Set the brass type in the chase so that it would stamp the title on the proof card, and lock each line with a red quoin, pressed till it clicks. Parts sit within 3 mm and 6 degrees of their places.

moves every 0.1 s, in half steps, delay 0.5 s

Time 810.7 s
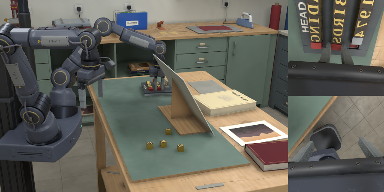C520 R449624567500600501456500410110e373568583 L519670727500600501600500510023e446584729

L498498501
L498482501
L498466501499500498508
L499456506
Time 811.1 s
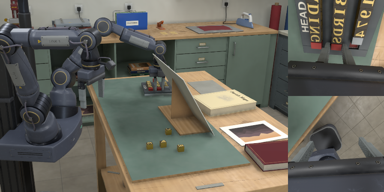C520 R450624567500600500456500410110e373568583 L519670727500600501600500510032e446584729

L497460517500500500500
L494470546
L492482577500498500500
L489490609500496500500
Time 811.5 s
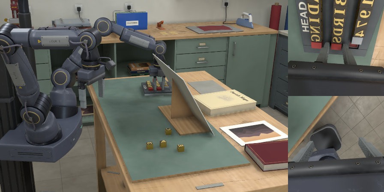C520 R450624567500600500456500410110e373568583 L519668727500600501600500510032e446584729

L488494624498496501500
L488498634498496501500
L487504635499496498500
L489508621
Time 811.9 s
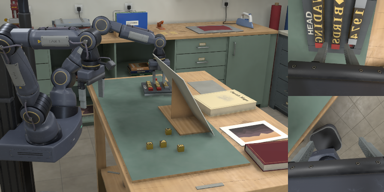C520 R450624567500600501456500410110e373568583 L519661733500600501600500510040e443583731

L490512603500498500500
L491520570
L494530536500498500500
L497540512
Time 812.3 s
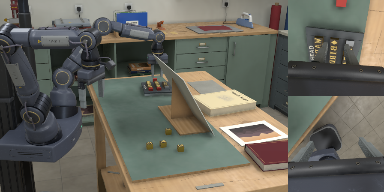C520 R450624567500600501456500410110e373568583 L517660759500600500599500513040e443585739

L500548503
L499540498
L499524498
L497508500
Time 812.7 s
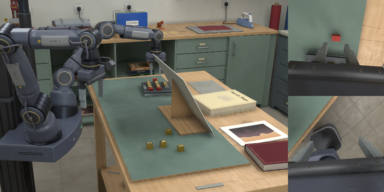C520 R450623567500600500456500410110e373568583 L516664777500600499599500514040e445591746

hold
hold
hold
L499496498
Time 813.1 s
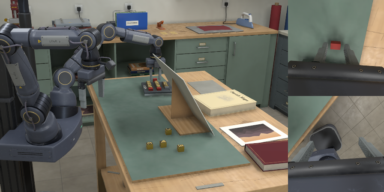C520 R450624567500600500456500410110e373568583 L516673778500600500599500515040e447594747

L497494500500500500460
hold
hold
hold
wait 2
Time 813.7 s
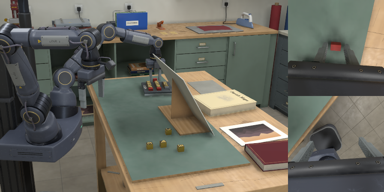C520 R450624567500600500456500410110e373568583 L516674778500600500599500515040e447594748

L499496498
L499486498
L497472500
L497454500
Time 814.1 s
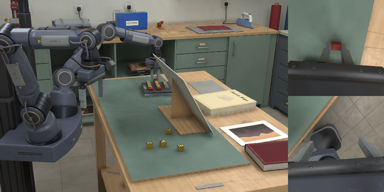C520 R450624567500600500456500410110e373568583 L516673778500600500599500515023e447594747

L499442496
L505446479502500499500
L511458460500500497500e492486489
L520470429500502497500
L529482403499502496500
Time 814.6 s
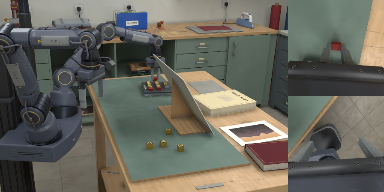C520 R450624567500600500456500410110e373568583 L516671778500600500599500515023e446593747

L536490383501504494500
L538494374500504493500
L538500374500504493500
L535504381501504494500
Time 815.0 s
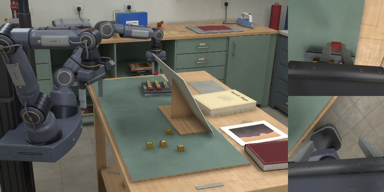C520 R450624567500600500456500410110e373568583 L517660774501600500599499515023e445590745

L531506399501504494500
L524508421
L512510455
L505514479499500498500
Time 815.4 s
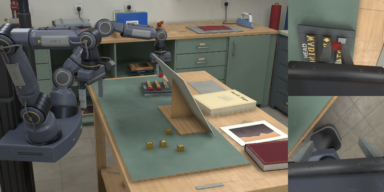C520 R450624567500600500456500410110e373569583 L524658752504600500599496512023e445587737

L499514496
L499512498
hold
hold
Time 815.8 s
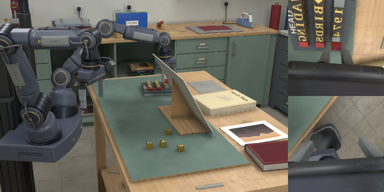C520 R450624567500600500456500410110e373569583 L530659731508600501599492510023e448587729

hold
L497510502504500499500
L498520504507500500500
L497522502
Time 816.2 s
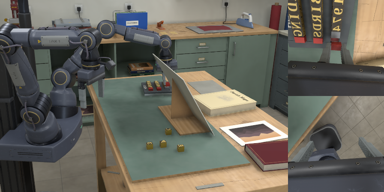C520 R450624567500600500456500410110e373569583 L531662728508600500599492510023e449587728

L497516502503500500500
L494512502
L493508500
L494506499500500503500
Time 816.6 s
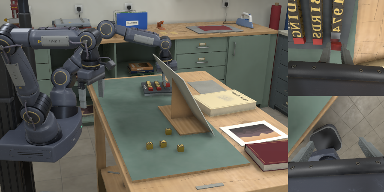C520 R450624567500600500456500410110e373569583 L531664728509600502599491510023e449587728

L497508500499500508500
L500510500498500514500
L498510501498500514500
L498512501
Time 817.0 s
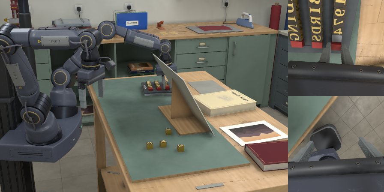C520 R450624567500600500456500410110e373569583 L530668728508600504599491510023e450588727

L498514501
L498516501
L498518501
hold
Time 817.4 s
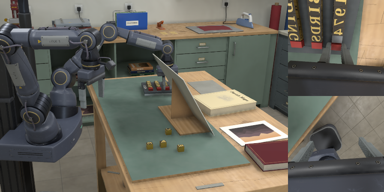C520 R450624567500600500456500410110e373569583 L531669728502600503600498510023e453590727

hold
L497512502
L497508502
L497504502
L497502502
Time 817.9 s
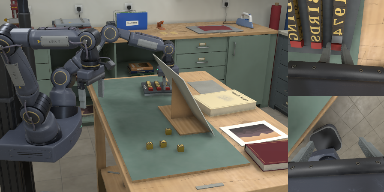C520 R449624567500600501456500410110e373568583 L531670728500600503600499510023e455592726

hold
hold
L498498501
L498494501
hold
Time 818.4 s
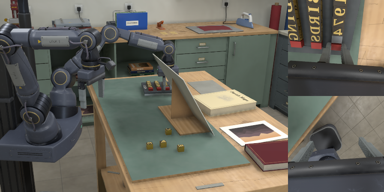C520 R450624567500600501456500410110e373569583 L531670728500600503600500510023e455592726

L498492501
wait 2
L498500501
L498506501
L498510501
hold
L498508501
L498504501500500500510
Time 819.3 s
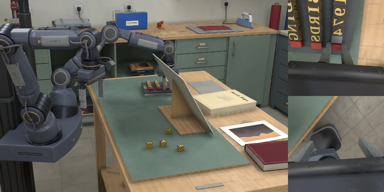C520 R450624567500600500456500410110e373569583 L531670728500600503600500510023e454592726

L498504501502500499509
hold
hold
L497498500
L497482500
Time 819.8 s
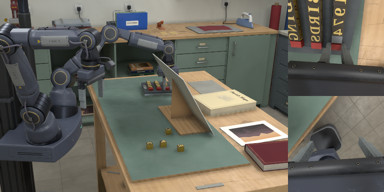C520 R449624567500600501456500410110e373568583 L531670728500600502600500510023e455592727

L497466500
L497454500
L496450495498500501540
L491438484498500501540
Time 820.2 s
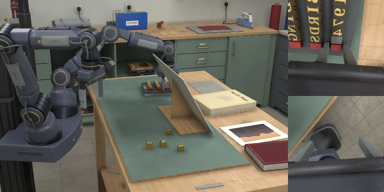C520 R450624567500600500456500410110e373569583 L531670728500600503600499510032e454592726

L483428473497500500540
L475406462497500500540
L472394454497500500537
L472394451
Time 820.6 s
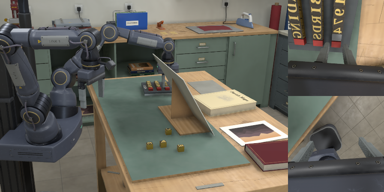C520 R450624567500600500456500410110e373569583 L531665728501600503600499510032e453590726

L473412455498500501500
L479440468
L488466484
L495488496
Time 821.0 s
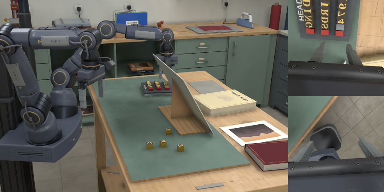C520 R450624567500600500456500410110e373569583 L528650723500600501600499510057e449586724

L497496500
hold
hold
hold
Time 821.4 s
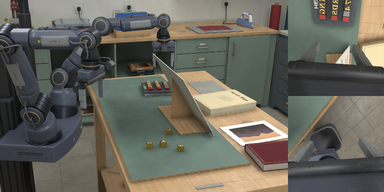C520 R450624567500600500456500410110e373569583 L523632714500600500600500510080e445582721

hold
hold
hold
hold
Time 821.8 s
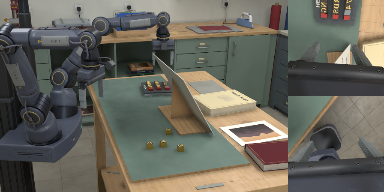C520 R450624567500600500456500410110e373569583 L522630714500600500600500510080e445582720

hold
hold
hold
hold
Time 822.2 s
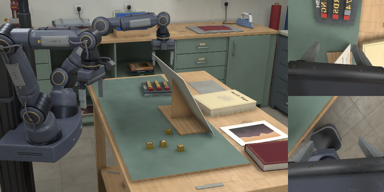C520 R450624567500600501456500410110e373569583 L522630714500600500600500510080e445582720

hold
hold
hold
hold
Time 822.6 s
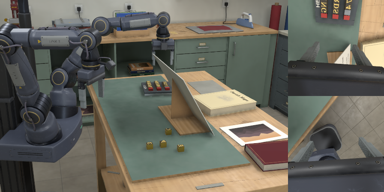C520 R450624567500600501456500410110e373569583 L522630714500600500600500510080e445582720

done
